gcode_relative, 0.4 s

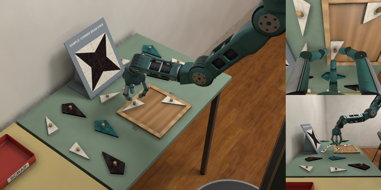R 561 -119 68, 0 0 -100, -63 78 0, 34, tips 0 -24 153, 23 13 153, -23 13 153. Base. Camera 134 1075 1290, 22 -68 -69, -95 -31 0

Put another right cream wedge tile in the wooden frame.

G91 G1 X18.3 Y-52.0 Z64.3 A-0.2 B0.2 C-5.7 S31.0
M100 (index) -1.1 -1.0 0.1
